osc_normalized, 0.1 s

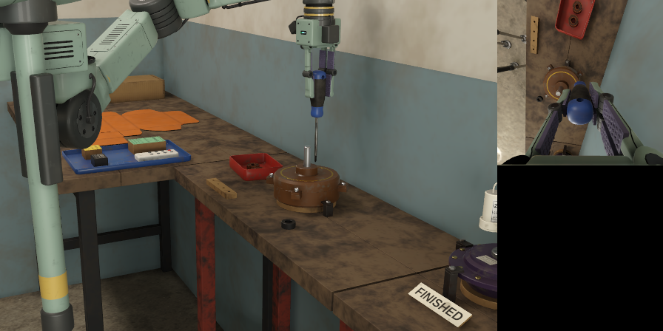R 733 -192 1035, 0 -1 -100, 99 -16 0, 31. Base. Camera -400 -1068 1282, 69 66 -28, 69 -72 0

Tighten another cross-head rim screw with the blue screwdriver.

[0.001, 0.000, -0.003, 0.001, 0.001, 0.036, 0.64, 0.000, 0.000, 0.000]
